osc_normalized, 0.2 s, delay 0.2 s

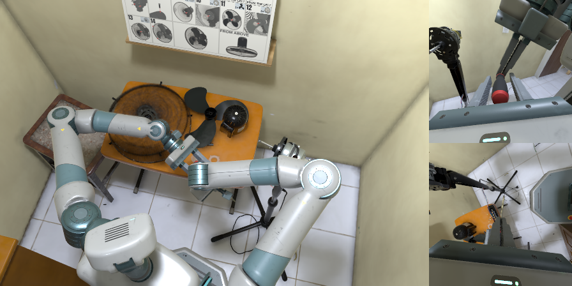R 427 -12 948, 28 -7 -96, -92 27 -29, 4. L 437 25 953, -17 -93 -33, -96 9 25, 53. Base. Camera 37 -262 2259, 36 24 -90, 50 -87 -3

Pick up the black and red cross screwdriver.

[0.000, 0.000, 0.000, 0.000, 0.000, 0.000, 0.99, -0.002, -0.003, 0.000, 0.000, 0.000, 0.000, 0.80, 0.000, 0.000, 0.000]
